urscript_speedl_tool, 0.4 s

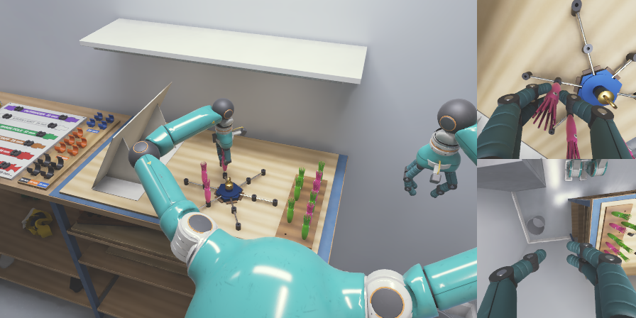R 459 645 724, 5 99 15, -92 -1 38, 31, tips 0 -25 145, 12 24 147, -12 23 147. L -50 875 1145, 0 99 12, 30 12 -95, 9, tips 0 11 144, 12 -15 146, -12 -16 146. Base. Camera 975, 0 60 80, 100 0 0

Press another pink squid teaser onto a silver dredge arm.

speedl(in_tool([0.000, 0.000, 0.000, 0.00, 0.00, 0.00]), a=5) # right
rq_move(192) # right
set_thumb([0.000, 0.000, 0.000]) # right
set_index([0.000, 0.000, 0.000]) # right
set_middle([0.000, 0.000, 0.000]) # right
speedl(in_tool([-0.002, 0.002, 0.017, 0.02, 0.00, 0.00]), a=5) # left
rq_move(255) # left
set_thumb([0.000, 0.000, 0.000]) # left
set_index([0.000, 0.000, 0.000]) # left
set_middle([0.000, 0.000, 0.000]) # left
set_base([0.000, 0.000, 0.000])
